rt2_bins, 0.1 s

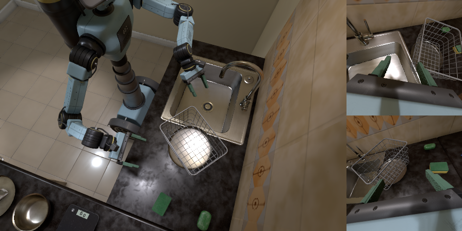R 391 -524 1028, 83 13 -54, 11 -99 -7, 110. L 557 -128 1039, 60 -37 -70, -52 -85 0, 70. Camera 605 -669 1905, -14 38 -91, 94 34 0

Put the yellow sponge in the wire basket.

0 136 118 115 127 130 121 0 128 128 128 128 128 128 94
